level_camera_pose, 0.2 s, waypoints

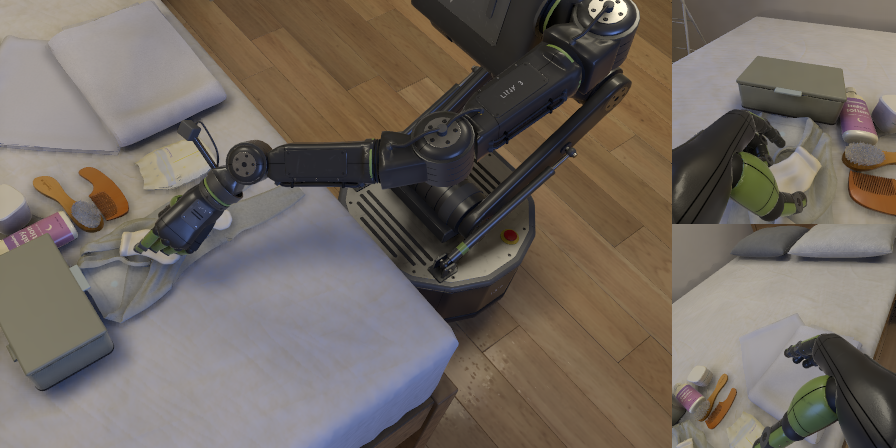R -183 717 992, -36 66 -67, -80 15 57, 96, tips 15 -12 123, 21 106 124, 4 106 125, -13 107 122, -28 104 102. L -240 958 632, -58 77 25, 40 1 91, 39, tips 15 -10 124, 15 -84 125, 7 -44 74, -10 -40 66, -21 -39 60. Camera 1015, 6 82 57, 100 -7 0
R454679498464566433420515557096t500500500i500500500m500500500r500500500l500500500 L440739408442577525540501591039t500500500i500500500m500500500r500500500l500500500

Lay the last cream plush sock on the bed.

R454679498464565433420515557096 L446731408443579524539501592040t500501500
